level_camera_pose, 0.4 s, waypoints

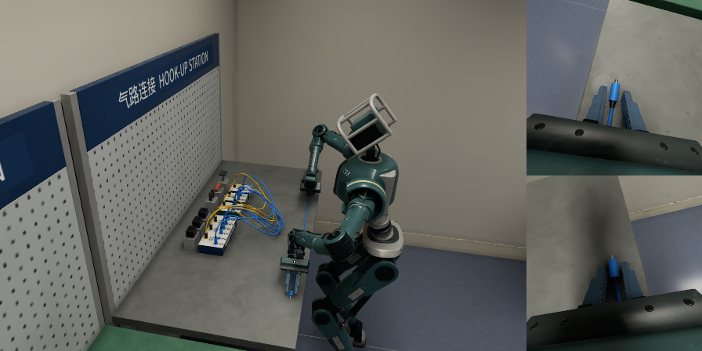R 300 1085 2003, 15 69 71, 98 -2 -19, 24. L 139 1085 1200, -13 70 -70, -98 2 20, 24. Base. Camera 1101, 1 44 90, 100 -3 0
R575771751515569571598498481024 L535771550487570430402502520024 B500500500

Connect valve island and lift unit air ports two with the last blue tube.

R575772751514569571598499481000 L535772550487570430402502520000
